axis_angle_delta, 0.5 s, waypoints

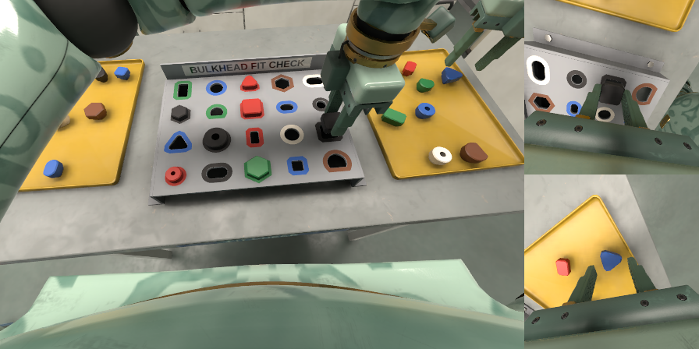R 574 -454 56, 1 0 -100, -24 -97 0, 52. L 414 -135 79, 0 1 -100, -100 -7 0, 34. Base. Head -2 66. Camera 190 -2 357, 41 -2 -91, -4 -100 0

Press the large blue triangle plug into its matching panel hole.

right position: 0.0 0.0 -2.7; rotation: 0.09 0.06 -0.99 0.5
left position: -0.1 0.0 -2.2; rotation: 0.13 0.00 -0.99 0.2; gripper: 2.2
base: 0.0 0.0 0.0
